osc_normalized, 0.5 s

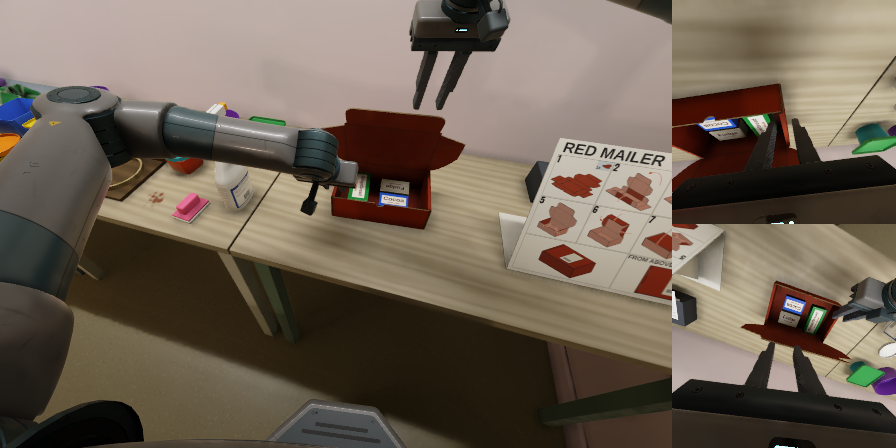R 689 -115 1095, 31 2 -95, -7 100 -1, 34. L 671 71 871, 61 -5 -79, 9 100 0, 30. Base. Camera 133 8 1351, 64 7 -76, 11 -99 0

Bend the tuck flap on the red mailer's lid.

[0.068, 0.191, -0.028, -0.001, -0.004, -0.194, 0.53, 0.125, 0.004, -0.128, 0.012, 0.006, -0.036, 0.53, 0.000, 0.000, 0.000]
